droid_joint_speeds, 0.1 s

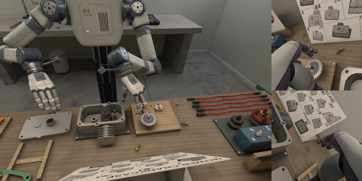R joints 24 57 -34 127 37 -53 18, 517 -198 169, 34 2 -94, 77 57 29, 96, tips 15 -12 123, 21 106 124, 4 106 125, -13 107 122, -28 104 102. L joints 30 15 -39 115 -9 -110 69, 538 136 140, 14 -3 -99, -80 -59 -10, 96, tips 15 10 124, 23 -104 125, 6 -104 125, -10 -40 66, -22 -39 60. Torso joints 784. Base. Camera 991 64 604, -76 14 -63, 16 99 3

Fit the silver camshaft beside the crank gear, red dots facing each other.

[0.00, 0.01, 0.01, 0.01, 0.00, 0.00, 0.00, 0.00, 0.000, 0.000, 0.000, 0.000, 0.000, 0.000, 0.000, 0.000, 0.000, 0.000, 0.000, 0.000, 0.000, 0.000, 0.000, -0.12, -0.40, 0.51, -0.33, -0.48, -0.23, -0.29, 0.00, 0.000, 0.000, 0.000, 0.000, 0.000, 0.000, 0.000, 0.000, 0.000, 0.000, 0.000, 0.000, 0.000, 0.000, 0.000, -0.002, 0.000, 0.000, 0.00]
